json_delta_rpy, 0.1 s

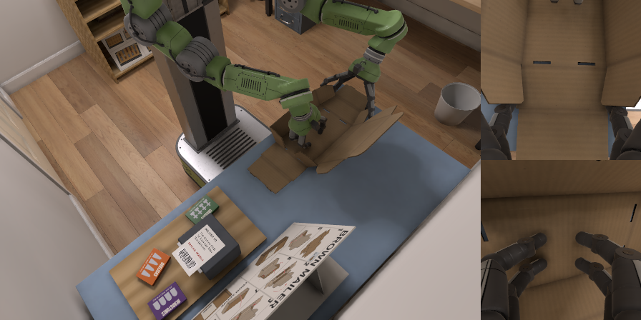R 519 0 25, 4 29 -96, -2 96 29, 33, tips 18 -24 146, 18 26 147, -18 26 146, -18 -26 147. L 522 174 31, 2 -58 -81, -100 -2 -1, 126, tips 19 95 132, 18 -96 133, -18 -66 149, -18 68 148. Base. Camera 903 -531 939, -44 29 -85, 67 74 -9

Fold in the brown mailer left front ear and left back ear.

{"right": {"grip": 0.40}, "left": {"position": {"x": -0.5, "y": -1.0, "z": 0.5}, "rotation": {"roll": 1.1, "pitch": -0.2, "yaw": 0.1}}}
